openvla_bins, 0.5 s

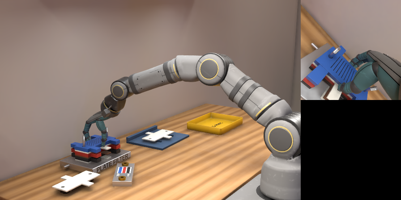R -179 137 1519, 0 98 22, -83 -12 54, 50, tips 13 9 105, 18 71 105, 3 72 105. Base. Camera 1337, 0 -98 -22

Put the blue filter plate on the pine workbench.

128 101 122 128 128 128 111 128 128 128 128 128 128 128 128 128 128 128 128
